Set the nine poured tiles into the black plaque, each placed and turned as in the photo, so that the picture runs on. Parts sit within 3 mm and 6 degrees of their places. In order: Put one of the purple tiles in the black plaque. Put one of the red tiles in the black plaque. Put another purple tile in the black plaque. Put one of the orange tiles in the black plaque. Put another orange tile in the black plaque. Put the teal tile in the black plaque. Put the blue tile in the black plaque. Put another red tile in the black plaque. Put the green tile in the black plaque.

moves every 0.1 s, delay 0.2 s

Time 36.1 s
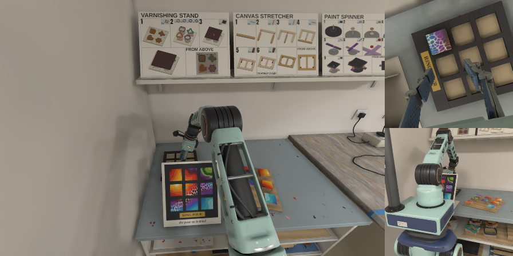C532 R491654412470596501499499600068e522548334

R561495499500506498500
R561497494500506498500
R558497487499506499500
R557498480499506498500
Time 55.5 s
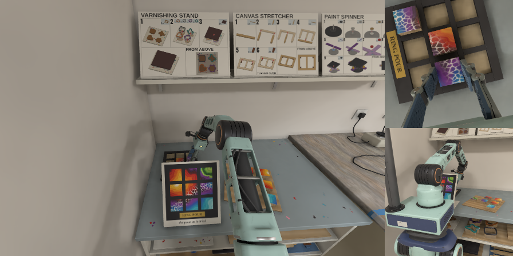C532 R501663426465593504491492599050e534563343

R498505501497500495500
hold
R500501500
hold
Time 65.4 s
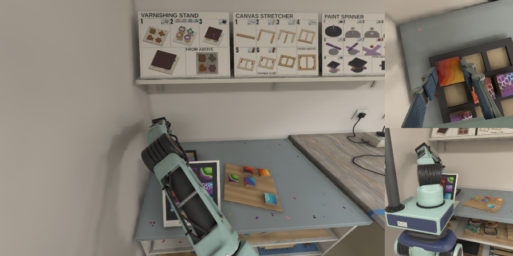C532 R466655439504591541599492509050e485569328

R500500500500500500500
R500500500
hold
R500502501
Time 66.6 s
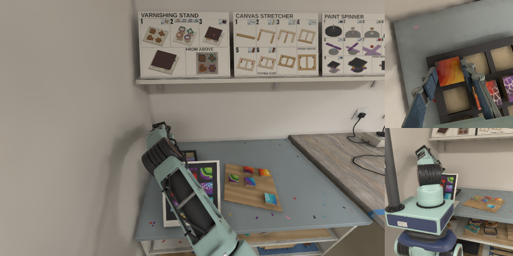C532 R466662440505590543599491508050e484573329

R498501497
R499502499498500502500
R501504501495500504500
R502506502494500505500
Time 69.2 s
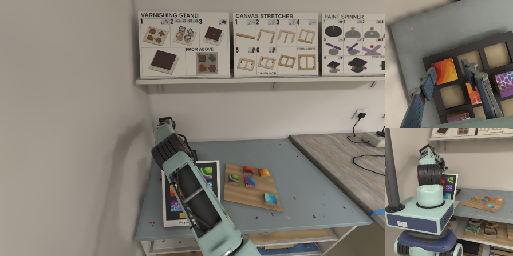C532 R470659440500594535600499504058e490571332

R556491491499520500500e503483495
R559493489499521500500
R557494487499521500500
R559495486499521500500
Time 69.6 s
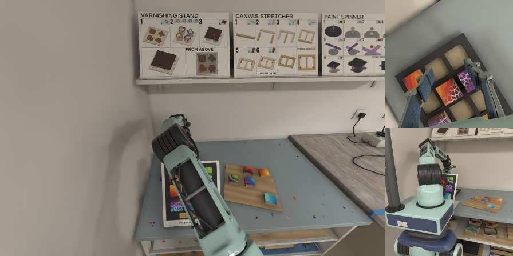C532 R494654436509594533597500475068e492562330

R558495485499521500500
R557496484498521500500
R558497483498521500500
R557497483499521500500e509498503
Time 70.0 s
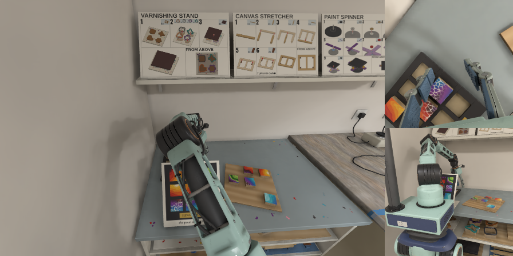C532 R516652431517594529586500449068e495556329

R557498482499521500500
R556499481499520500500
R556499482499520500500
R557498481499521500500
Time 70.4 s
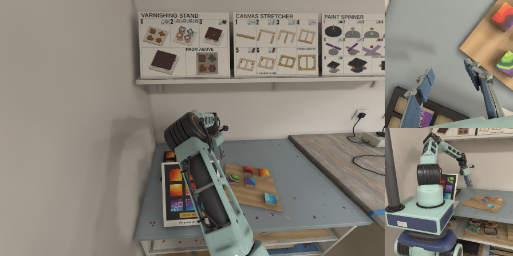C532 R545651423524595519563500422068e501554331

R556499481500521501500
R556500481500520501500
R556501482500520500500e521509512
R556502483500520500500e524512513
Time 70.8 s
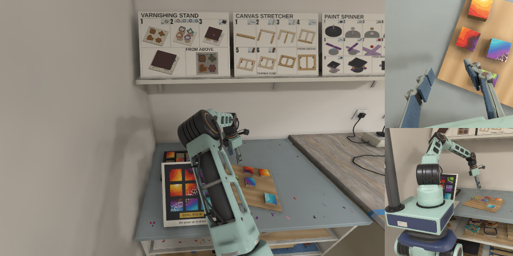C532 R570650414528596511536500407068e509554334

R554502483500520501500e528512512
R552502483500519501500
R546503486500516500500
R535505491500512500500
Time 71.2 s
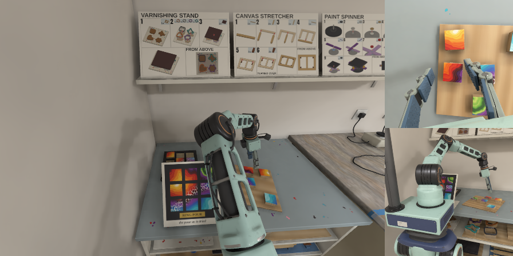C532 R594651407528596502506500400068e520558339

R526505493500509500500
R514504496500505500500
R505503499
R501502500
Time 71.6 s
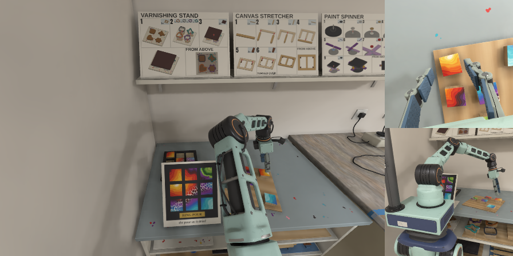C532 R608653403527596497489500401068e531563342

hold
hold
hold
R500504500500501500500
R501510499
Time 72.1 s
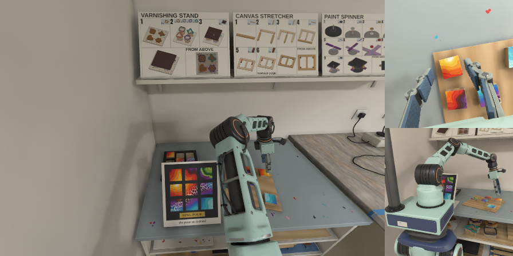C532 R609653403528596496488500401068e532563343

R502517498
R502522498
R502522500
R501518500
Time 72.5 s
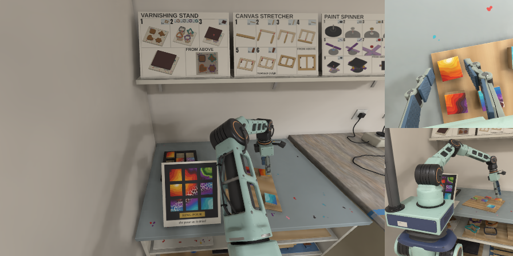C532 R609659402527596496487500401068e532565343

R500510500
R500505499
R500502500
R500501500
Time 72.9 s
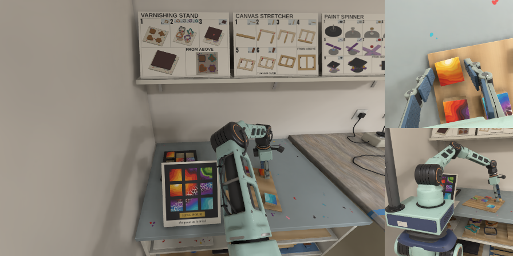C532 R610665402527596496487500401068e533569345

hold
hold
R500500500500500500460
R500500500500501500460
R500500500500501500460
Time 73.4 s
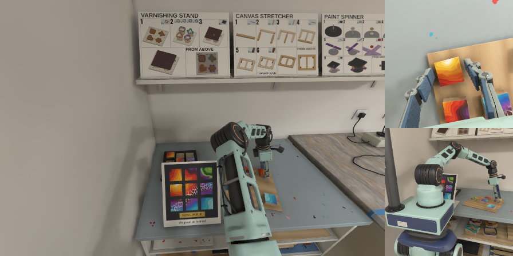C532 R609666402527596496487500401068e533569345

R500500500500500500460
R500500500500500500490
R500500500500500500490
R500499500500500500490
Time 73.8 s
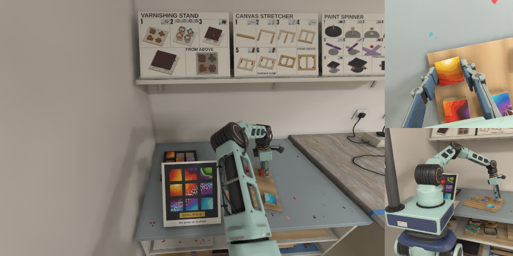C532 R609666402527596496487500401051e533569345

R500496500
R500490500
R500485500
R494483501499498500500
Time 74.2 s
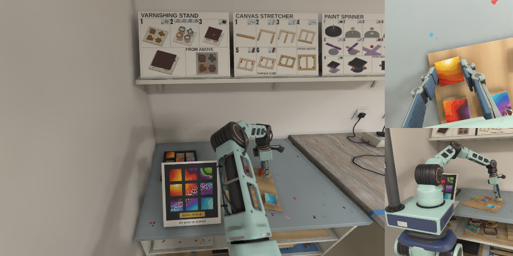C532 R609665402527596496487500401050e533569345

R485483503499494500500
R472484504499490499500e475486493
R458487506499486499500e466484490
R449490508499482499500e463483487
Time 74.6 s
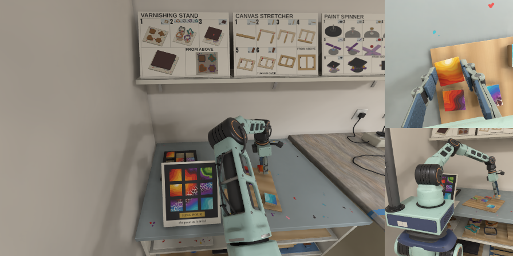C532 R605657403528596497493499400050e531564343

R444491509499480499500e464482484
R441493509499479499500
R441494509499479499500
R442495509499480499500
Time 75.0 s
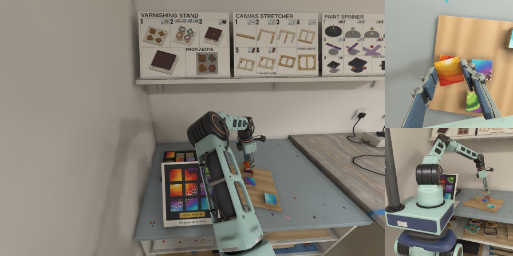C532 R582653406529595505521498402050e515557337

R442496509499480500500
R441497509499479500500
R440498510499478499500
R441498510500479499500e478496485
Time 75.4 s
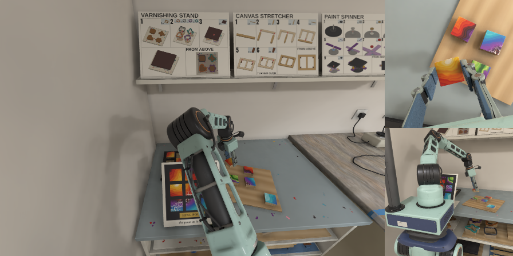C532 R556651410528595513550497414050e503550329

R442499510500479500500
R442500509500479500500
R441500509500479499500
R440500510501478499500
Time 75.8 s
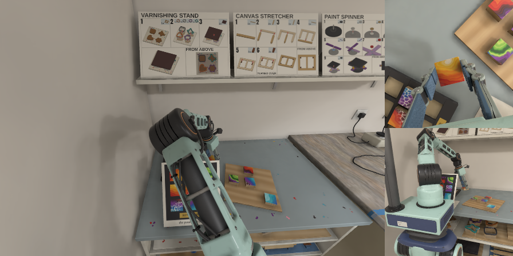C532 R531650414524595521575495434050e494548323

R441501509501478499500
R441502510501479500500
R441503510500479500500
R442504509500479499500e489510499
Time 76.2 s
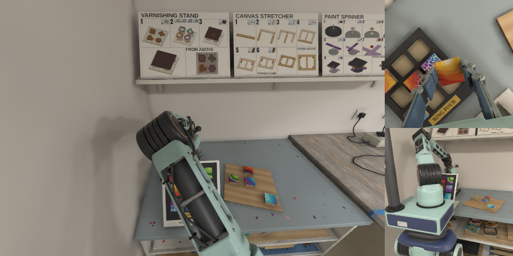C532 R504650418518594529592494462050e488548319

R445505509501480499500e488512500
R451506508501482500500e492512502
R460507507501485501500
R470508505501488501500
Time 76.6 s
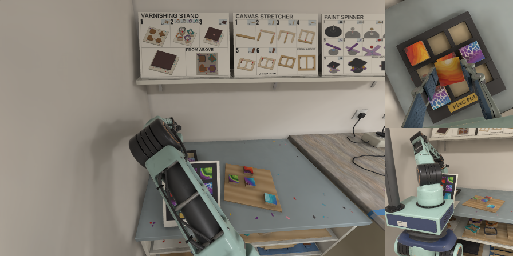C532 R480652422510594533599492491050e484553318

R481508503501493500500
R489507502500496500500
R495504501
hold
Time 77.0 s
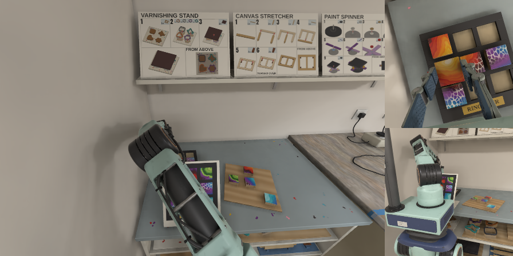C532 R469655424505593535600492506050e482557320

hold
R500500500
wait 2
R500502500
R500505500
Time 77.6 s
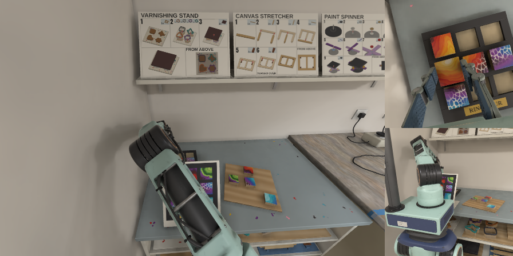C532 R467656424505594535599492507050e482558320

R500509500499500501500
R500511500
R500511500
R499510500
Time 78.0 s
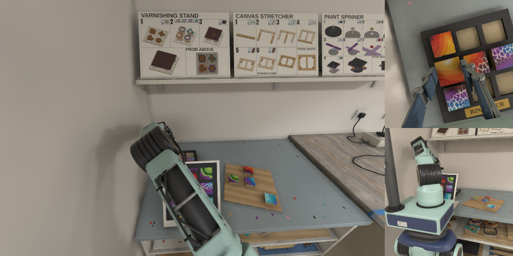C532 R467659424504594534599493507050e482559321

R500507500
R500504500
R499501498
R498501497
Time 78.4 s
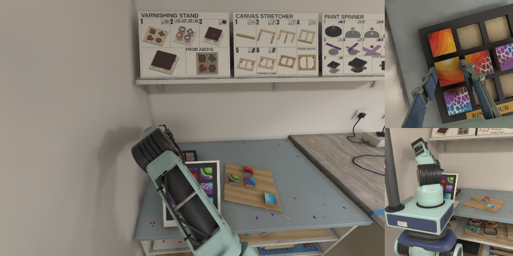C532 R467663424504594534599493507050e482561322

R499502499497500502500
R501504501495499504500
R502506501494499505500
R501505501496500504500
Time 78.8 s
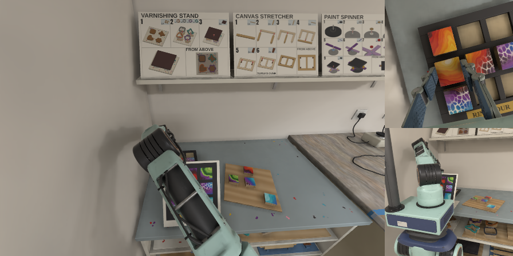C532 R467664424502595531600495508050e482562323

hold
R500501500499500501500
hold
hold
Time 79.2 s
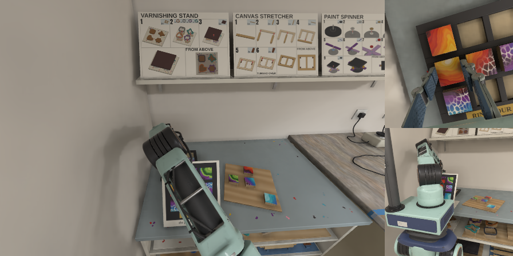C532 R467665424498596527600500508050e486563327

R500502500500500500510
R500502500500500500505
hold
hold
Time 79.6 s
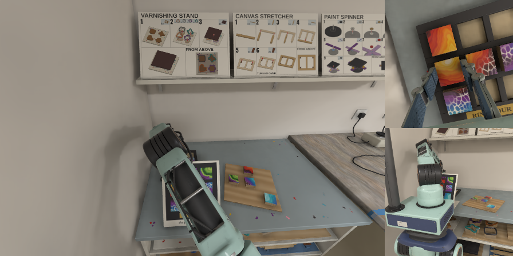C532 R467665424498596527600500508052e487563327

R501500501
R501499501
R500496501
R500491500
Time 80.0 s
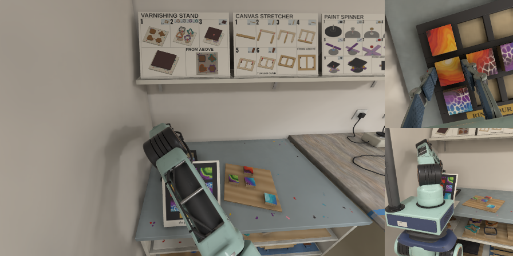C532 R467665424498596526600500508056e487563327

R501487499500501500512
R508486498500504500500
R516486496500508500500
R529487493500515500500
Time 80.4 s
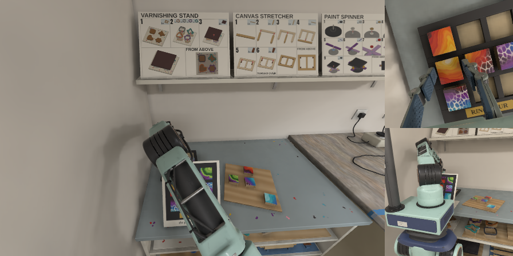C532 R468661424498596526600500507062e487561326

R541488490500521500500
R551490488500524500500
R555492487500526500500e501486491
R559493486500527499500
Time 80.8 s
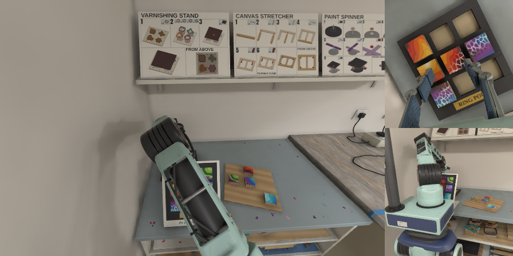C532 R480656421503596527599501486068e488554323

R558494486500527499500
R559495486499526499500
R559496486499526499500
R559497485500525499500
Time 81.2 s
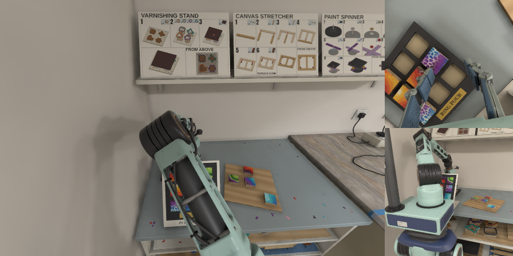C532 R508653415514596523583501445068e490548320

R559497483500524499500
R558497481500523500500e508500505
R557498480500523500500e509501507
R557499477499523499500
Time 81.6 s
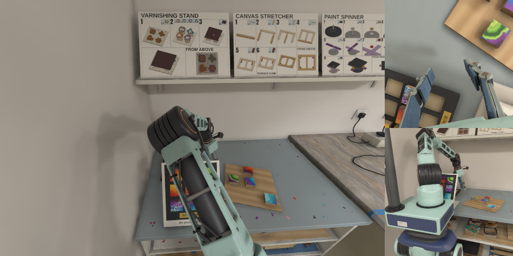C532 R534652408522596516557501418068e494546321

R557499475499522499500
R556499472500521499500
R553500470500520499500
R553500466500520499500
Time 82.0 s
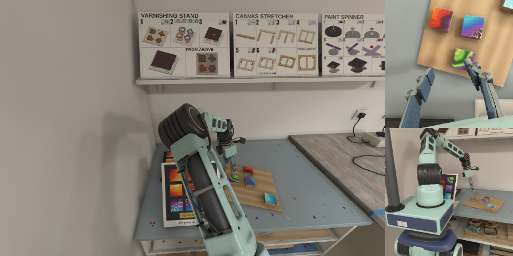C532 R556651399525596509530501405068e499546324

R550501463499519500500
R546501461499517500500
R544502459500516499500e514499504
R539503459500514499500
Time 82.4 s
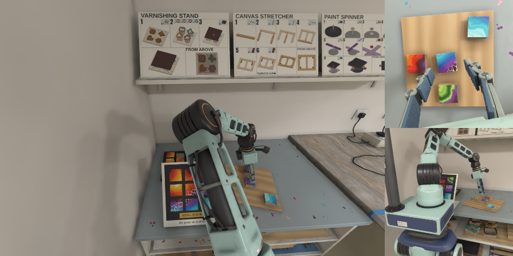C532 R581652382527596500497500400068e507544327

R532504461499512499500
R523504469499509499500
R515505478500506500500
R508504488500503500500
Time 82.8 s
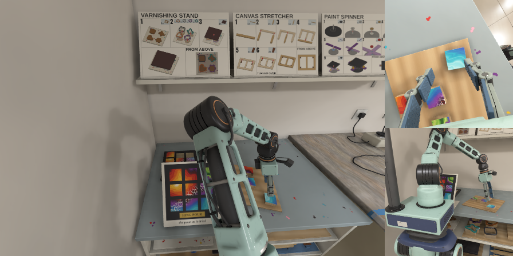C532 R596653367527596495479500402068e514542328

R503503496
R500502499
R500501500
hold
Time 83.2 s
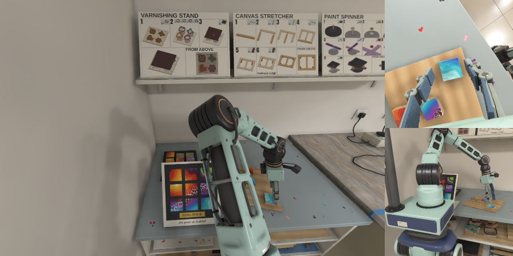C532 R601655361526596493473501404068e517542328

hold
R500503500500501500500
R500508501500501501500
R499515501
R500520500500500501500
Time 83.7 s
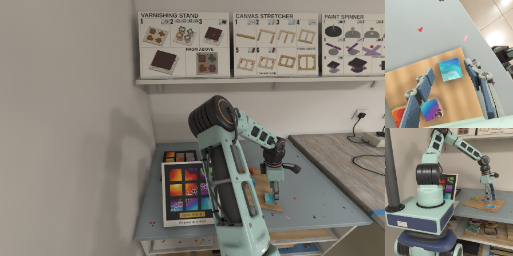C532 R601655361527596493473500404068e517542329

R499520500
R500516501
R500510500
R500505500
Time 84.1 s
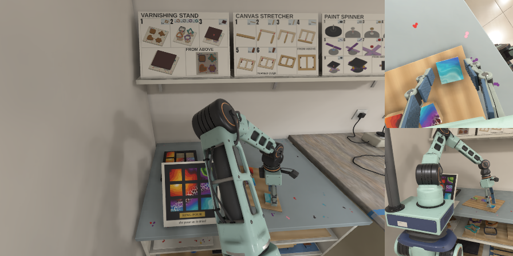C532 R600663361525597493472500404068e519546332

hold
hold
hold
R500500500500500500460
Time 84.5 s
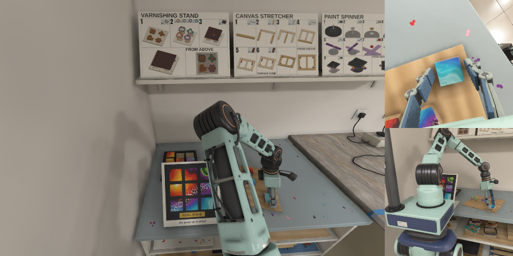C532 R600666361525597493472500404068e520547333

R500500500500500500460
R500500500500500500460
R500500500500500500460
R500500500500500500490
R500500500500500500490
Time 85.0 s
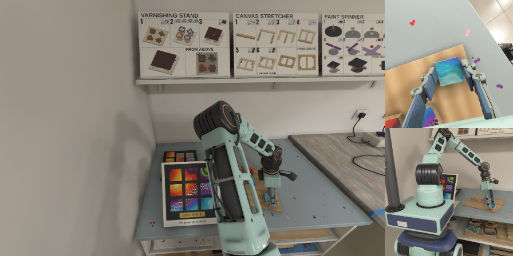C532 R600666361525597493472500404052e520547333

R500498500500500500490
R500496500
R500491500
R500486500
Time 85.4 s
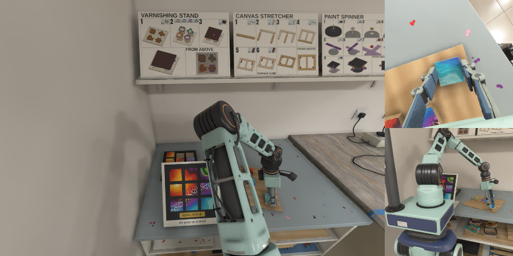C532 R600665361525597493472500404050e520547333

R497484502500496500500
R493485505500490500500
R489487510499483500500
R484489514499476500500e495485487
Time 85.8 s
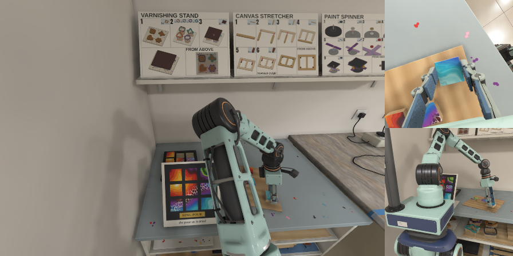C532 R600661361525597493473500404050e519544330

R481492517499471500500
R479493519499468499500
R478494519500468499500
R477495520500467500500
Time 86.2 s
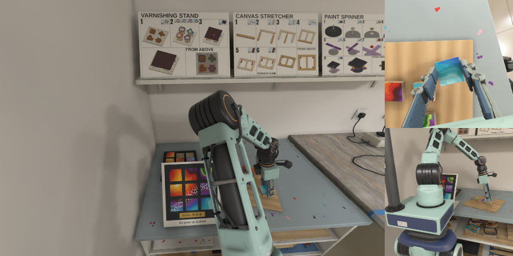C532 R593655367526596502509499400050e517537324

R478496520500467500500
R478496522500466500500
R477496522500466500500
R477497522500467500500
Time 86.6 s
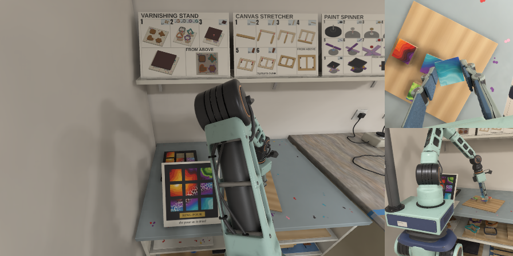C532 R585653375525596513550499413050e521529318

R477497522500468500500
R476497522501468499500
R475498522501467500500
R474498521501467500500e518500501
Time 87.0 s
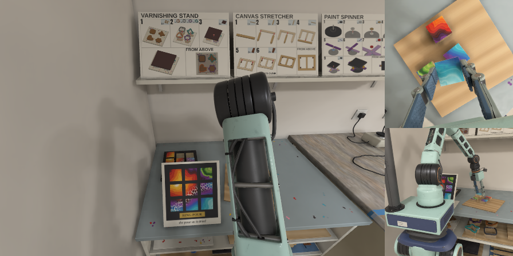C532 R574652385515596524589497455050e528525314

R473498522501466500500
R471499522501466500500
R472500521501467500500
R470500521501467501500
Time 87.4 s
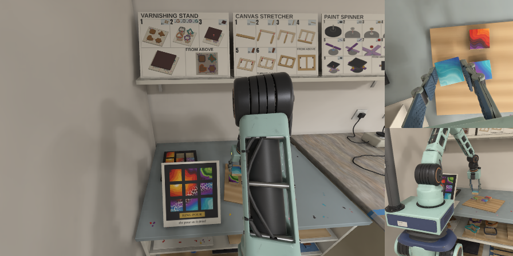C532 R563651394504596529600496497050e535525314

R467499520502467501500
R466500518502467501500
R464501517502467500500
R461502516502467501500
